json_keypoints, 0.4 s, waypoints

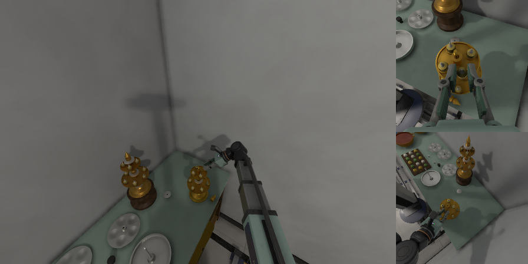R 536 467 281, -34 68 -65, 90 44 -1, 19. Base. Camera 31 217 909, 71 43 -56, 52 -85 0
{"arm": {"points": [576.6, 385.1, 358.5, 518.1, 458.2, 281.0, 553.0, 475.5, 280.8]}, "base": [0.0, 0.0, 0.000]}

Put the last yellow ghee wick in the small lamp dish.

{"arm": {"points": [578.2, 392.2, 358.4, 520.7, 465.8, 281.1, 552.3, 481.9, 280.9]}}
